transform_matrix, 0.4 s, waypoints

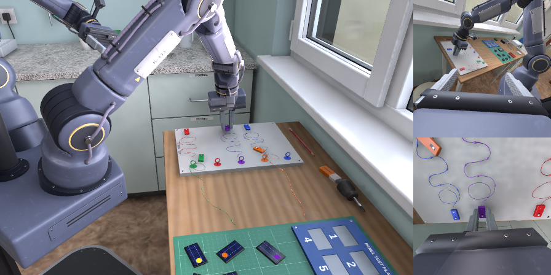R 527 -265 25, 14 5 -99, -70 71 -6, 15. L 378 52 249, -4 -93 -38, -95 -7 29, 110. Camera -228 -743 500, 69 51 -50, 60 -80 0
right matrix: -0.701 -0.699 0.142 0.527 -0.700 0.713 0.049 -0.265 -0.136 -0.065 -0.989 0.025; gripper: 0.015
left matrix: 0.295 -0.954 -0.044 0.378 -0.371 -0.072 -0.926 0.052 0.880 0.290 -0.375 0.249; gripper: 0.110

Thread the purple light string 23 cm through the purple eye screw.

right matrix: -0.699 -0.698 0.158 0.527 -0.694 0.715 0.089 -0.264 -0.175 -0.047 -0.983 0.016; gripper: 0.026
left matrix: 0.294 -0.955 -0.045 0.378 -0.371 -0.071 -0.926 0.052 0.881 0.289 -0.375 0.249
